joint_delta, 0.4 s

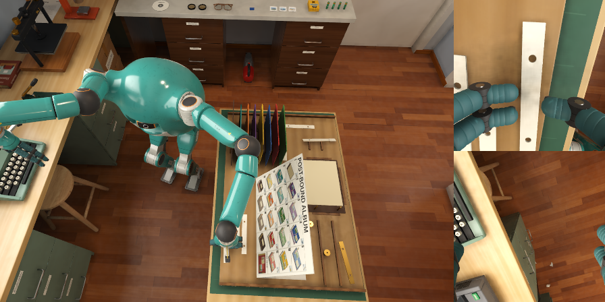R joints 164 -3 107 80 59 109 44, 513 -243 1115, 0 0 -100, 0 100 0, 126, tips 0 -75 146, 12 74 147, -12 74 147. L joints 127 94 -113 76 -69 75 -69, 532 527 826, 0 0 -100, 33 -95 0, 20, tips 0 19 130, 12 -17 130, -12 -17 130. Torso joints 346. Base. Camera 725 592 2002, -45 -15 -88, -31 95 0

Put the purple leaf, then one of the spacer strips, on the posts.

L474489500488512475493501t500500499i500500500m500500500 B500500500
